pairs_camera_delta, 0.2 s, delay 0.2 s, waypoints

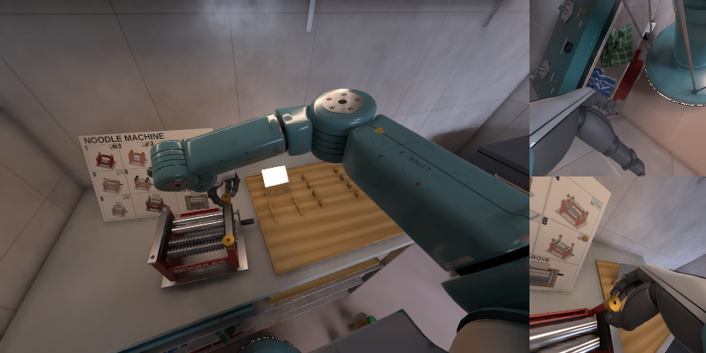R -113 59 502, 0 73 68, 50 -59 63, 27, tips 12 27 124, 25 69 126, 6 69 125. L -308 700 351, -14 95 29, 6 30 -95, 96, tips 15 12 123, 21 -106 124, 4 -106 125. Base. Head -17 43. Camera 1359, 0 -73 -69

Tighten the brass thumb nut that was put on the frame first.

R: position x=+0 y=+0 z=+0 rotation rx=+0.0 ry=-2.3 rz=-2.2 grip=+7 thumb thumb_x=+2 thumb_y=-4 thumb_z=+0 index index_x=-1 index_y=+3 index_z=+0 middle middle_x=+0 middle_y=+4 middle_z=+0 | L: position x=+0 y=+0 z=+0 rotation rx=+0.7 ry=+0.4 rz=+0.0 thumb thumb_x=+0 thumb_y=+0 thumb_z=+0 | base forward=+0 left=+0 turn_left=+0.0 | head pan=+0.6 tilt=-0.2
